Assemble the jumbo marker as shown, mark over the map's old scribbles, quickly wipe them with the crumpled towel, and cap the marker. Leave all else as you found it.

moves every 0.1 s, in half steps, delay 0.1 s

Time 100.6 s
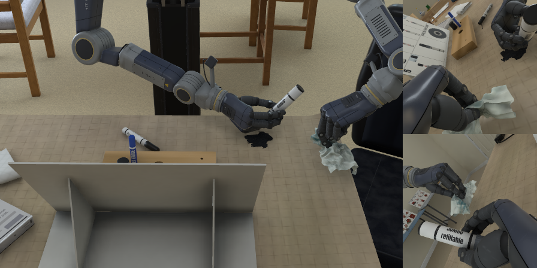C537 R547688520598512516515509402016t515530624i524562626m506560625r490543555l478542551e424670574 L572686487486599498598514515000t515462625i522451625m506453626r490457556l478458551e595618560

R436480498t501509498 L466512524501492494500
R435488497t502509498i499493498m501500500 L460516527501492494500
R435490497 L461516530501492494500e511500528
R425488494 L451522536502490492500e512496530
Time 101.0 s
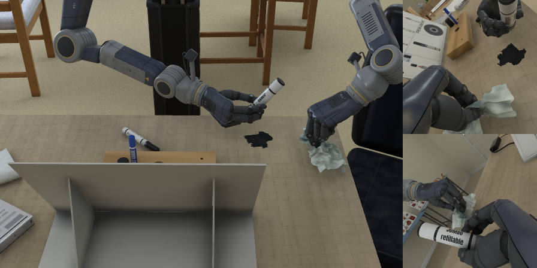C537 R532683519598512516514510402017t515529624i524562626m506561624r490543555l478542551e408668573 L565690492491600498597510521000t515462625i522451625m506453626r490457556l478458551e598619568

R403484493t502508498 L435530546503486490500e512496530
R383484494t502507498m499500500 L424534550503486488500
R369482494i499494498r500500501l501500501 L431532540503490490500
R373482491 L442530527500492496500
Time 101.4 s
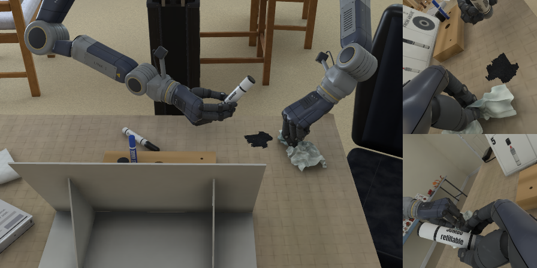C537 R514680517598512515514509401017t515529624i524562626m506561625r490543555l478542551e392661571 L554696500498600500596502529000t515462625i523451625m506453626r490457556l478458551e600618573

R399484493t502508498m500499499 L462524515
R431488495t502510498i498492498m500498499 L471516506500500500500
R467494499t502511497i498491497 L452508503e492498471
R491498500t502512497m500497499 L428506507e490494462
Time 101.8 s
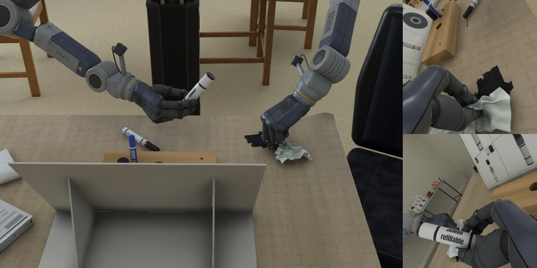C537 R492677515598512516515510402017t515530624i524562626m506561624r490543556l479542551e374647569 L544701503500600500595500532000t515462625i522451625m506453626r490457556l478458551e599620573

Rt502511497m500498499r499500499 L417506510e488496461
Rl500500499 L435506515
L497506516
L554506513
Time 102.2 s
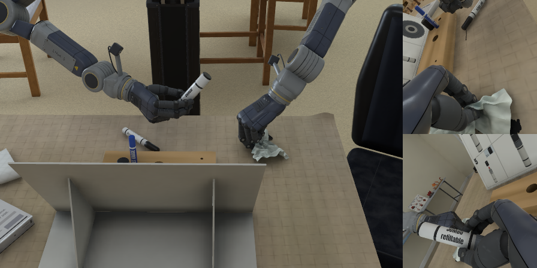C537 R491677515598512516515510402016t515530624i524562626m506560624r490543556l478542551e373646568 L529701504500600500595500532000t515462625i523451625m506453626r490457556l478458551e598618567

L583506512e514508549
L567506513
L502506514
L437506514
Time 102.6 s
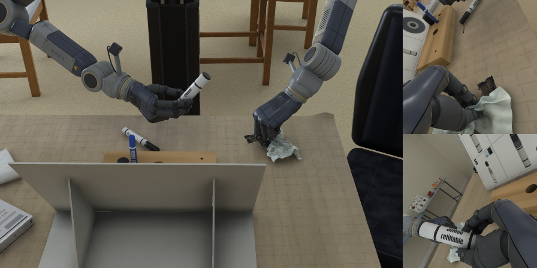C537 R491677515598512516515509402016t515530624i524562626m506560624r490543556l478542551e373646568 L541701507500600499595501532000t515462625i523451625m506453626r490457556l478458551e600619574

L404506518e487490449
L421506517
L485506517
L545506513
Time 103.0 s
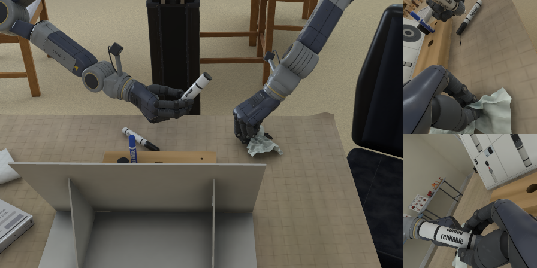C537 R491677515598512516515510402016t515530624i524562626m506560624r490543556l478542551e373646568 L527701509500600500595500532000t515462625i522451625m506453625r490457556l478458551e599617567

L576506508
L583506503e510504543
L582506505
L563506508
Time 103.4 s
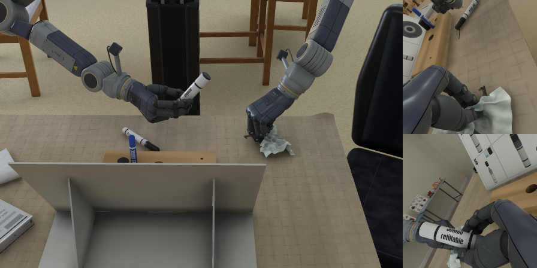C537 R491677515598512516515509402016t515530624i524562626m506560624r490543556l478542551e373646568 L539701511500600499595501532000t515462625i523451625m506453626r490457556l478458551e601618576

L503506513
L449506513501500498500e498492477
L420506512
L415506510
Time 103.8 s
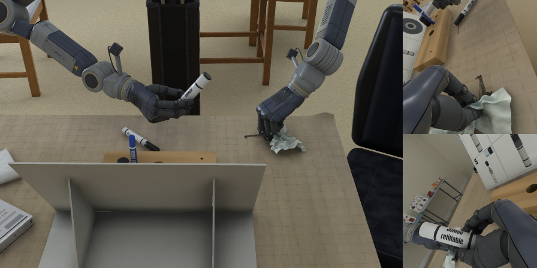C537 R491677515598512516515510402016t515530624i524562626m506560624r490543556l478542551e373646568 L539701512500600499595500532000t515462625i523451625m506453625r490457556l478458551e601617576

L416506512
L437506516e490494462
L497506516e501498503
L554506513e511510546
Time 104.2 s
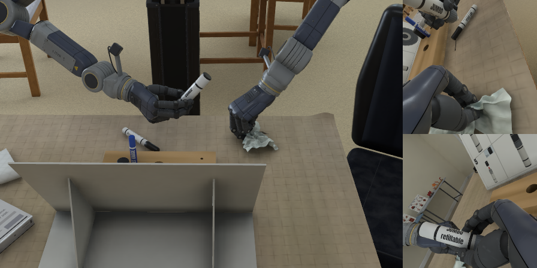C537 R491677515598512516515510402016t515530624i524562626m506560624r490543556l478542551e373645568 L525701514501600499595500532000t515462625i523451625m506453626r490457556l478458551e600615570

L583506507e513514560
L587506505e509512554
L587506505e508506548
L567506508
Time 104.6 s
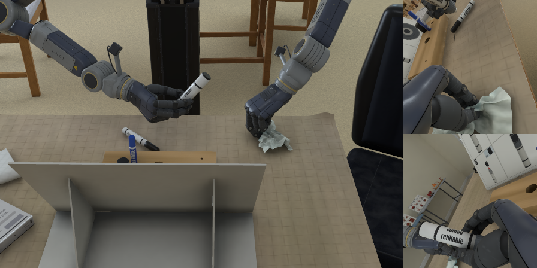C537 R491677515598512516515509402016t515530624i524562626m506560624r490543556l478542551e373646568 L538701515500600499595500532000t515462625i523451625m506453626r490457556l478458551e602617579

L507506512
L451506514
L420506512e493496454
L416506508e491492442
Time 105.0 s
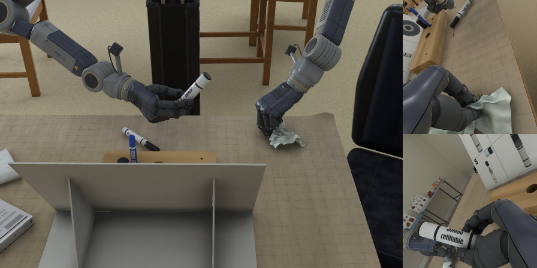C537 R491677515598512516515510402016t515530624i524562626m506560624r490543556l478542551e373645568 L539701517500600499595500533000t515462625i522451625m506453625r490457556l478458551e602616579

L416506512e487494440
L437506516e490496457
L495506515e502502505
L549506513e511506546
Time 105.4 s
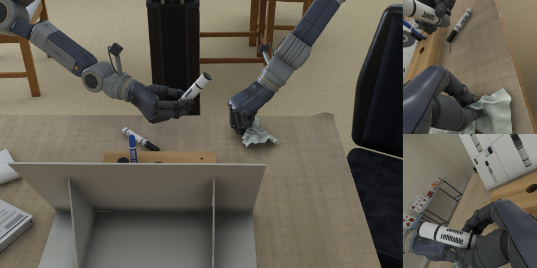C537 R491677515598512516515510402016t515530624i524562626m506560624r490543556l478542551e373646568 L525701519500600500595500532000t515462625i522451625m506453625r490457556l478458551e601614571

L576506508
L581506502
Rt501512496m500499500 L580506499
L572502498e503504535
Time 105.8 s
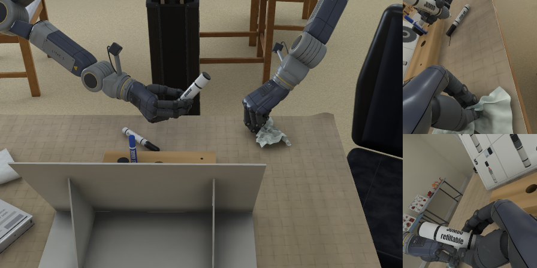C537 R491677515598512516515509402016t515530624i524562626m506560624r490543556l478542551e373646568 L539701520500600499595500532000t515462625i523451625m506453626r490457556l478458551e603616585

L554488500e504490520
L536470495e505480512
L534454485e505476503
L542450469e504476491
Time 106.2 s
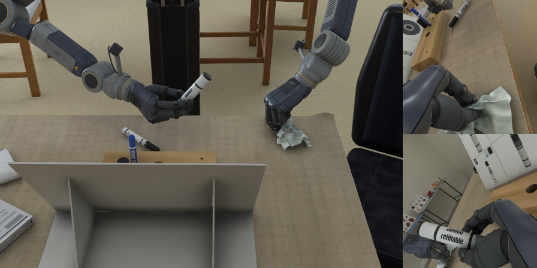C537 R491677515598512516515510402016t515530624i524562626m506560624r490543556l478542551e373645568 L549698519500600500595500532000t515462625i523451625m506453626r490457556l478458551e603614588

L550458449e501484471
L548468434
L538478441
L527484460
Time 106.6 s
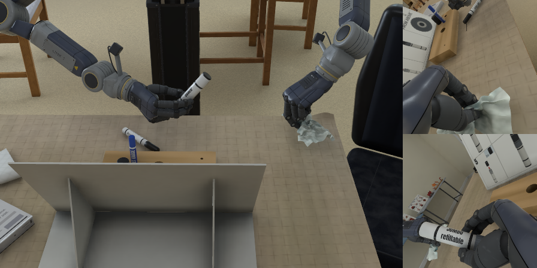C537 R491677515598512516515510402016t515530624i524562626m506560624r490543556l478542551e373646568 L559689509500600500595500532000t515462625i523451625m506453626r490457556l478458551e604610583

L512492484
L503496499
hold
hold
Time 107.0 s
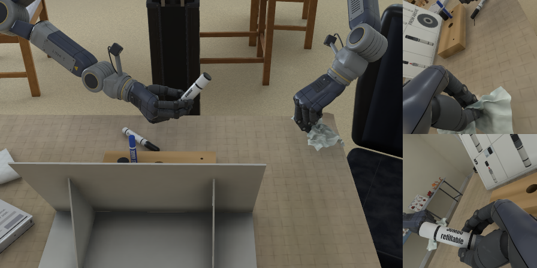C537 R491677515598512516515510402016t515530624i524562626m506560624r490543556l478542551e373646568 L563687503500600500595500532000t515462625i523451625m506453626r490457556l478458551e603611579

hold
hold
R497500501 L500500500
R497500501
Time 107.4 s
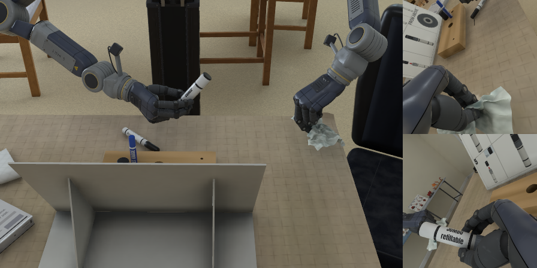C537 R491677515598512516515510402016t515530624i524562626m506560624r490543556l478542551e373646568 L563688503500600500595500532000t515462625i523451625m506453626r490457556l478458551e603611579

hold
hold
R496492498489500508500 L482500509500490500500
R495484493477498520500 L463500515500476500500e505484516
R493472488460496532500 L440498526501458498500
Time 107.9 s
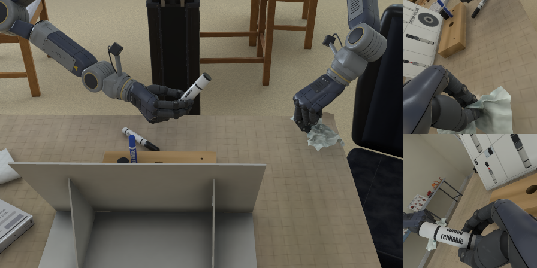C537 R491677514598515516515507401016t515530624i524562626m506560624r490543556l478542551e373646568 L562688504500600500594500535000t515462625i523451625m506453626r490457556l478458551e603611580

R491466487448494542500 L425496535499448497500
R492472489458496535500 L434494530497458501500e503444495
R495484493474498521500 L457496519499472502500e500444478
R498490495482500514500 L472500511500480500500e494446466
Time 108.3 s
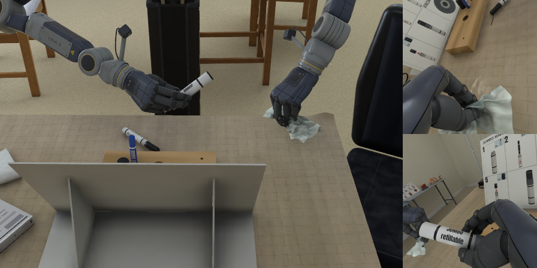C537 R489672511590544510520481404016t515530624i524562626m506560624r490543556l478542551e371643568 L548687509501600500578499562000t515462625i523451625m506453626r490457556l478458551e605600583

R497490496482498514500t502513497i499490497 L477500511500482500500
R497488496482498514500 L479500512498480499500e481438448
R496486498483498512500 L472498515499482502500e477442447
R496488498485500513500 L463498522503486504500e496496485
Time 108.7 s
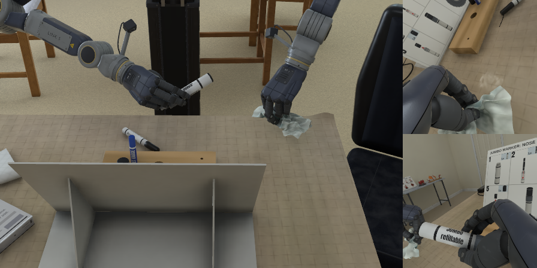C537 R488670509584554504524470408016t515530624i524562626m506560624r490543556l478542551e371643568 L544688511502600500568499573000t515462625i523451625m506453626r490457556l478458551e602587574

R496488498481500515500t502512497i498491498 L463498520504482502500e518568536
R497482496471496523500t502511497i498492497m500500501e503502499 L459498520500470500500e522630569
R497476492462496532500t502510497e497484479 L449498522498458499500e505652563
R498474490456496536500t502508498i499493498m500501500 L439496524496452498500e484644532
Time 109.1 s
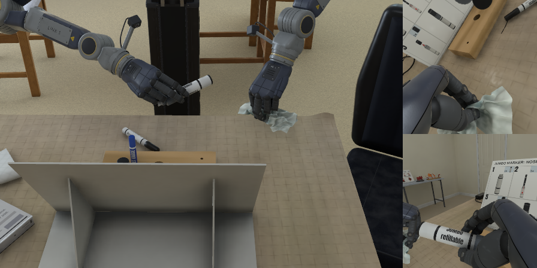C537 R487668508574567493531457416016t515530624i524562626m506561625r490543556l478542551e371642567 L533688516500600501553499585000t515462625i523451625m506453626r490457556l478458551e604608582

R492474480449492544500t501507498i499494498m500499498 L432500525498450499500e463642507
R488474470444488555500r500500501l500500501 L428506525498450499500
R484478459442484563500t501509498i499492498 L446516520499464497500
R484482450443482566500t502513497i499491498m500498500 L471528515501480498500
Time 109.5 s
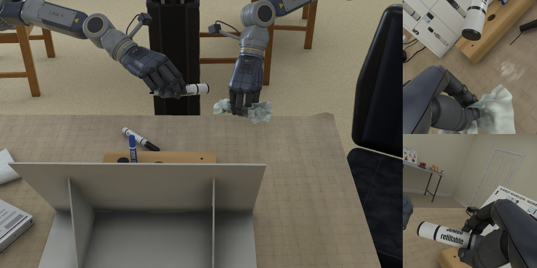C537 R485663501548582468556443439017t515529624i524562625m506560624r490543556l478542551e370629553 L519688521499600500519500598000t515462625i523451625m506453626r490457556l478458551e594636582

R485484444447482567500t502515496i498490497m500496499 L488536510
R486486442449480568500r500500499l501500499e534368417 L497536505500498500500
R483488443449480568500t502512497i498491497m500498499e545374431 L501524503t503474487i498509495m499508493r500501502l500501501
R481492444450482567500t502510497i499492497m500500499e553396446 L501514503t501497497i501490501m500489499r501503504l501501503
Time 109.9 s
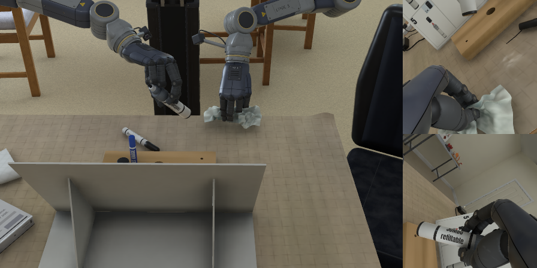C537 R480660489517580442585459467016t515530624i524562626m506560624r490543556l478542551e374609538 L517695522500600500513500599000t515462625i523451625m506453626r490457556l478458551e592640583

R482504451457484557500t501506498i499494498m500502500e551428460 Lt500517500i501478500m501479500r500503509l501502507
R485518462467486544500r500500501l500500501e543462472 Lt500522501i501477500m502475501l501501505
R491536478481492526500t501508498m500500501e524506483 Li500483499m501481500r500500505
R495548493492498512500t501510497i499493498m500497499e512540490 Lt500508500i500493500m500491500r500500502l500500502
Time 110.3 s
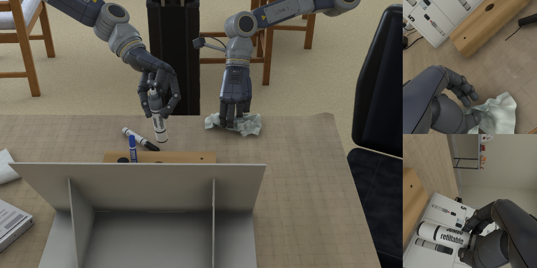C537 R476660477495559419599491488017t515529624i524562626m506561624r490543556l478542551e385592529 L517697522500600500513500599025t515473624i524432626m506434625r490460564l479460557e591640584

R497548501498500504500t502512497i499492498 Li500499500
R496540503499500502500r500500499 Lr500500501l500500502
R497526501l501500499
R499516502t501510498m500499500
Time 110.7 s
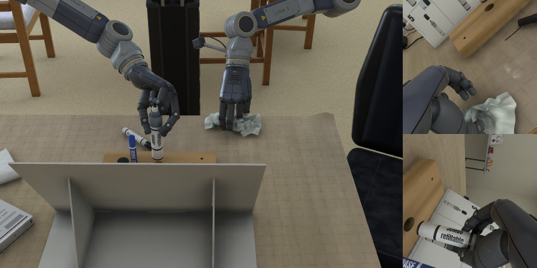C537 R476670475493555417599497489016t516530624i524563626m506560624r490543557l478542552e386601528 L517697522500600500513500599041t515481624i524426625m506425625r490460566l478461559e592640584

R500508504t501509498 L499496502
L499492502
Rt501508498 L499478502
R499498502t501507498i499493498m500501500 L499462502
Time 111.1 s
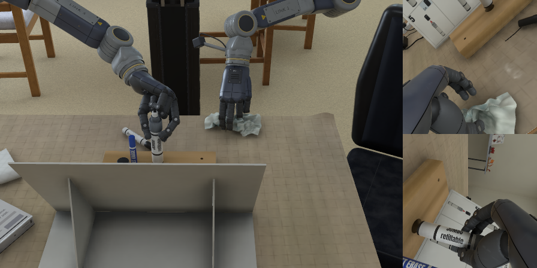C537 R476673475493555417599497489016t516530624i524563626m506560625r490543556l478542551e386604528 L517696522500600500513500599041t515481624i524426625m506425625r490460566l478460559e592640583

Rr500500501l500500501 L499448502
Rt501506498i499494498 L497440501500502500500
Rt500504499i499495499r500500502l500499502 L495444487500510500500
Rt501505499m500499500r500499502l501499502 L494454466501518498500
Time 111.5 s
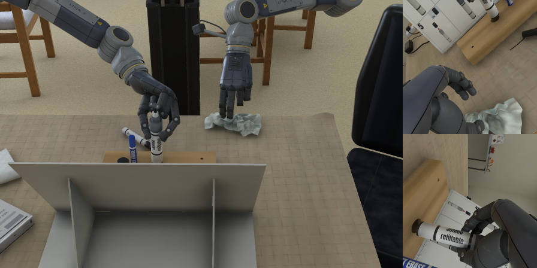C537 R476673475493555417599497489017t515530624i524562626m506562625r490543557l478542552e386604528 L517686522500600500514500599041t515481624i524426625m506425625r490460566l478460559e593638581

Rt501506499 L490466439501532498500e514452440
Rt501507499i499494498 L485478417500546500500e512434430
Ri499493498 L483484403499552502500
Rt502508498m500498499r500501499l500501499 L482484400499554502500
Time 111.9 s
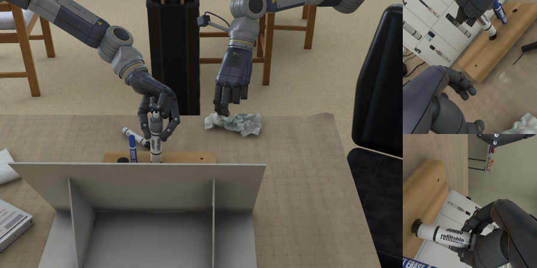C537 R476672475493555417599497489017t515530624i524563626m506562625r490542559l479541553e386604528 L515678509501600501536499593041t515481624i524426625m506425625r490460566l478460559e595628569

Rt502507498m500499499 L484484401499554502500
Rt502506498i498494498 L486484406497550501500
Rt501505499 L487488427496538503500
Rt501506499m500499500r500499501 L492492454499526502500
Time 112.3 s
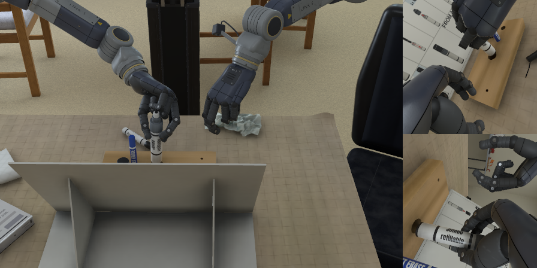C537 R476673475493555417599497489017t515530624i524562626m506561624r490543558l478541552e386604528 L511675488501600501570499572041t515481624i524426625m506425625r490460566l478460559e592615553

Rt502508498i499493498r500499500 L497496479499512502500
Rt502509498m500498500r500500499
Rl500500499 L501500503498500499500
Rt501508498m500499500
